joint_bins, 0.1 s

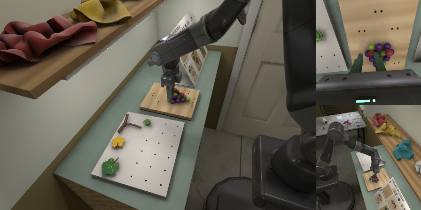R joints 12 41 83 0 56 -14, 551 -170 83, 0 0 -100, 3 -100 0, 29. Torso joints 472. Base. Camera 356 394 583, 31 -66 -69, -93 -37 -6

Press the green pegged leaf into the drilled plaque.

120 128 128 128 129 133 159 128 128 128 128
